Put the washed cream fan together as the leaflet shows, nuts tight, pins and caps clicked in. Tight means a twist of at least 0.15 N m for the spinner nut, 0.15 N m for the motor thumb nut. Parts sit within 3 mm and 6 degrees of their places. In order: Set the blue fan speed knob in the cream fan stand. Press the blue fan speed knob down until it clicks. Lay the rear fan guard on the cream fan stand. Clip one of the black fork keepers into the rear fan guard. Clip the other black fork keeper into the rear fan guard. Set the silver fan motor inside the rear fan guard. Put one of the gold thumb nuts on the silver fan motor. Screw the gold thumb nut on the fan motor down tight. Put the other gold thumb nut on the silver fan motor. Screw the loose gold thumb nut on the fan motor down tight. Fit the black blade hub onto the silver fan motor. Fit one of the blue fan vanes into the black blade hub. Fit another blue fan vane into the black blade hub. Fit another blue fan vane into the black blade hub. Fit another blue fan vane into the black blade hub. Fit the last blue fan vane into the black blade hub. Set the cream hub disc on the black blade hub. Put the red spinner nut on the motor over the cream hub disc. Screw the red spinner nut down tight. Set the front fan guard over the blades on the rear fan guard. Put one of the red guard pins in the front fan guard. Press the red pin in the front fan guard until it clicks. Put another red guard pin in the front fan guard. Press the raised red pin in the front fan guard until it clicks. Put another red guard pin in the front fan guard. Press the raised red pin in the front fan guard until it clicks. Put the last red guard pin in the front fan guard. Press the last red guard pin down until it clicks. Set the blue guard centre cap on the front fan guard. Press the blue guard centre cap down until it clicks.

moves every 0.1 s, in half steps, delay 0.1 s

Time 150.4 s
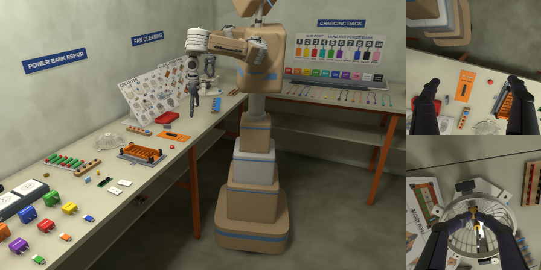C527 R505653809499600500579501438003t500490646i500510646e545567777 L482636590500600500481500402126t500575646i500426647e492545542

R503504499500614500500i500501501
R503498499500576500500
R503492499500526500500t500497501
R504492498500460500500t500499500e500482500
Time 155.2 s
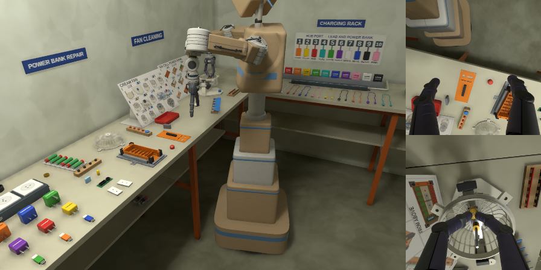C527 R505653810500600500574500433004t500490646i500511647e544567776 L482636590500600500481500402126t500575646i500426647e492545542

R501504498500616500500
R503498499500576500500
R504492498500524500500e500494500
R505490499500460500500t500498501e501482503
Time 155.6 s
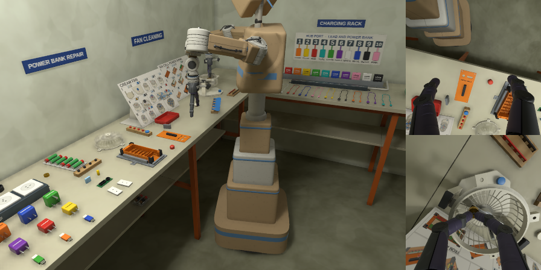C527 R505653810500600500515500401002t500491646i500510646e543567776 L482636590500600500481500402126t500575646i500426647e492545542

R505492496500410500500
R505494496500386500500t500500499
R503494495500382500500t500501500
R503496495500378500500
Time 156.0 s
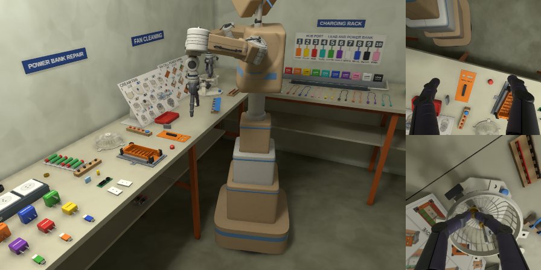C527 R505652810501600500549499413004t500489646i500510647e544564777 L482636590500600500481500402126t500575646i500426647e492545542

R502496497499378502500e494500499
R502496497499380502500
R504496498500378500500e492504498
R504496498500378500500
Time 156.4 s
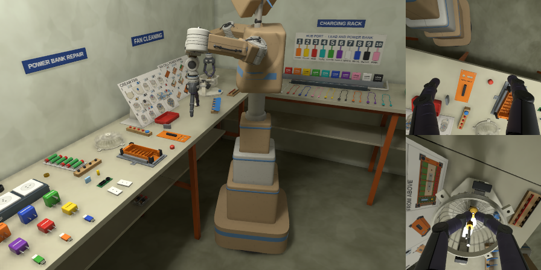C527 R505652810500600499600500491003t500490646i500510647e545562777 L482636590500600500481500402126t500575646i500426647e492545542

R504498498500388500500e491504495
R502504497499428502500
R503510495499480502500
R502508497500544500500
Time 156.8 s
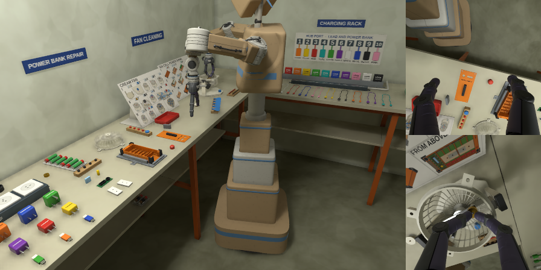C527 R505652810501600500580500561003t500490646i500510647e544562777 L482636590500600500481500402126t500575646i500426647e492545542

R504506498501592498500t500499500
R504506498501618498500t500498500
R504506498501624498500
R504506498500624500500i500501501
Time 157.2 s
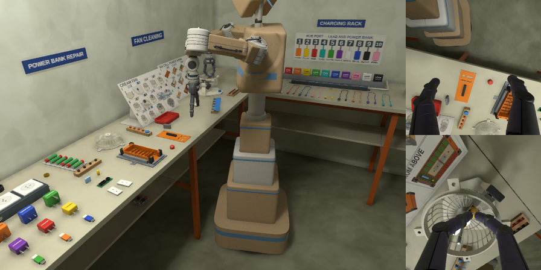C527 R505653810500600500597500525002t500491646i500510646e544565776 L482636589500600500481500402126t500575646i500426647e492545542

R504504498502624501500t500497501
R504504498501624498500e493506496
R502504497500622500500t500497502
R501504498500624500500e491506495
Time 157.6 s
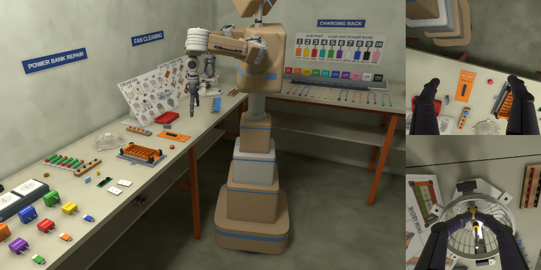C527 R505653810500600500575499434003t500490645i500509646e544567776 L482636590500600500481500402126t500575646i500426647e492545542

R503504499500614500500
R503498499500574500500
R503492499500526500500t500496502e500490500
R503490499500460500500t500498501
